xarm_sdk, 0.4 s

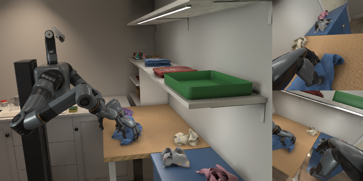R 372 -483 1031, -1 35 -94, 100 2 0, 55, tips 17 11 123, 27 82 125, 6 82 125, -16 83 121. L 494 -220 849, 0 1 -100, -87 49 1, 47, tips 17 -15 123, 26 -78 125, 6 -78 125, -15 -78 121. Base. Camera 350 -1631 1463, 13 97 -22, 99 -15 -4
right.set_servo_cartesian([372.2, -483.0, 1030.6, -179.8, -20.4, 91.0])
right.set_gripper_position(488)
right.move_thumb(17.0, 10.7, 123.1)
right.move_index(26.8, 82.3, 124.5)
right.move_middle(5.6, 82.4, 124.7)
right.move_ring(-15.8, 82.5, 121.1)
left.set_servo_cartesian([494.3, -219.9, 848.8, 179.6, 0.6, -119.2])
left.set_gripper_position(412)
left.move_thumb(16.6, -15.0, 123.4)
left.move_index(26.4, -78.0, 124.7)
left.move_middle(5.6, -78.2, 124.5)
left.move_ring(-15.4, -78.2, 121.1)
base.move(0.0, 0.0, 0.0)

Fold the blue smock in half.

right.set_servo_cartesian([372.2, -482.8, 1030.7, -179.8, -20.4, 91.0])
right.move_thumb(17.1, 10.8, 123.1)
right.move_index(27.3, 82.3, 124.6)
right.move_middle(5.6, 83.0, 124.1)
right.move_ring(-16.3, 82.3, 120.9)
left.set_servo_cartesian([494.2, -218.7, 852.4, 179.7, 0.6, -119.2])
left.set_gripper_position(280)
left.move_thumb(16.7, -22.5, 123.5)
left.move_index(26.0, -69.4, 124.8)
left.move_middle(5.6, -69.4, 124.5)
left.move_ring(-15.0, -69.4, 121.1)
base.move(0.1, 0.0, 0.0)
